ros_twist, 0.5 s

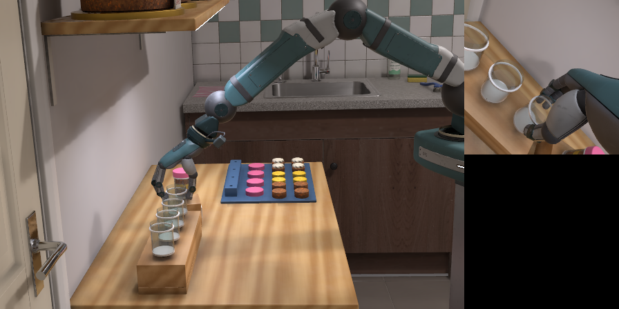R 717 -244 123, 0 0 -100, 93 -36 0, 41, tips 15 19 124, 21 75 125, 4 74 125. Base. Camera 1238 1236 643, -40 -88 -26, -91 42 -3

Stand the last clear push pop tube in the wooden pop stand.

twist: {linear: {x: 0.000, y: 0.001, z: -0.002}, angular: {x: 0.00, y: 0.00, z: 0.00}}
gripper: {position: 0.061}
thumb: {thumb_x: 0.000, thumb_y: -0.028, thumb_z: 0.001}
index: {index_x: 0.000, index_y: 0.025, index_z: 0.001}
middle: {middle_x: 0.000, middle_y: 0.024, middle_z: 0.001}
cmd_vel: {linear: {x: 0.000, y: 0.000}, angular: {z: 0.000}}
